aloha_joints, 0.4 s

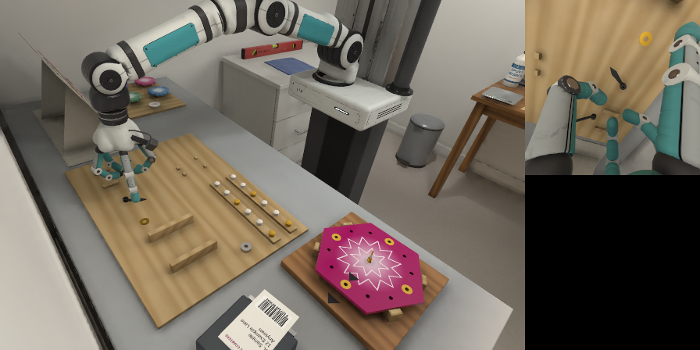R joints 3 64 46 0 70 27, 789 -35 879, 0 -1 -100, 87 -49 0, 33, tips 0 -26 133, 111 -36 131, 14 19 133, -14 19 133, -110 -36 132. Torso joints 642. Base. Camera 975 635 1378, -56 -57 -60, -75 65 8
[0.047, 1.111, 0.799, -0.005, 1.229, 0.469, 0.21, 0.000, -0.026, 0.133, 0.111, -0.036, 0.131, 0.014, 0.019, 0.133, -0.014, 0.019, 0.133, -0.110, -0.036, 0.132, 0.642, 0.000, 0.000, 0.000]

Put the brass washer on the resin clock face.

[0.038, 1.118, 0.795, 0.001, 1.223, 0.459, 0.20, 0.000, -0.025, 0.133, 0.113, -0.037, 0.129, 0.014, 0.020, 0.133, -0.014, 0.019, 0.132, -0.113, -0.037, 0.129, 0.642, 0.000, 0.000, 0.000]
